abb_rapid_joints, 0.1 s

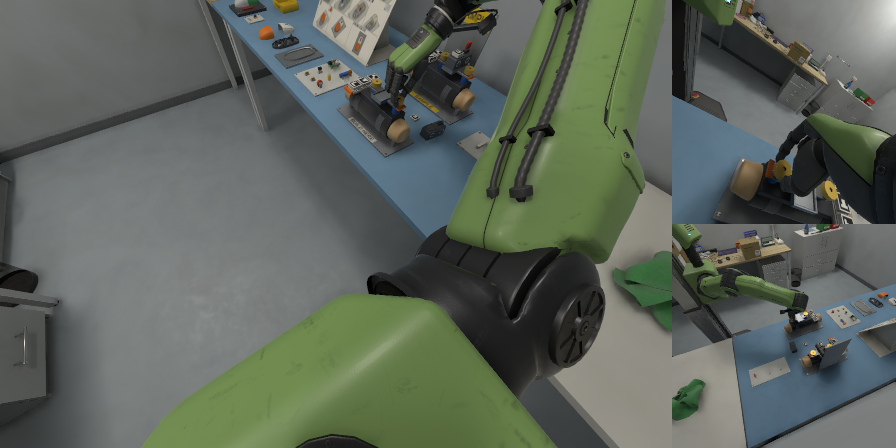R joints -46 128 58 83 63, 477 -468 131, 1 2 -100, 17 99 2, 5, tips 2 31 123, 23 60 125, 7 44 73, -10 41 64. Torso joints 541. Base. Camera 104 -36 477, 40 -26 -88, -54 -84 0
MoveAbsJ [-45.6,127.9,57.7,83.0,63.0], vmax, fine, tool0;
g_MoveTo 5.2;
Set_thumb [2.2,31.4,123.1];
Set_index [22.6,59.8,124.7];
Set_middle [6.9,43.5,73.3];
Set_ring [-10.1,40.7,64.3];
Set_torso [540.6];
Set_base [0.0,0.0,0.0];

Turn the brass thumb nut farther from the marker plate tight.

MoveAbsJ [-45.8,128.0,57.5,82.7,63.2], vmax, fine, tool0;
g_MoveTo 0.0;
Set_thumb [17.9,44.1,120.2];
Set_index [18.1,48.5,120.8];
Set_middle [6.9,43.6,73.0];
Set_ring [-10.1,40.7,64.1];
Set_base [-0.1,0.0,0.0];
